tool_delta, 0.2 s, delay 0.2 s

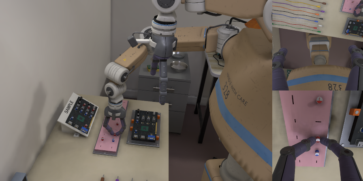R -50 813 914, 0 100 0, 99 0 -10, 7, tips 0 -11 146, 0 12 147. L 80 378 630, 0 100 0, -11 0 99, 126, tips 0 75 146, 0 -74 147. Base. Camera 848, 3 54 84, 100 -6 0

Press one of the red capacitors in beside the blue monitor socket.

R500502482500500500493t500506498i500491496 L500500500500500500500
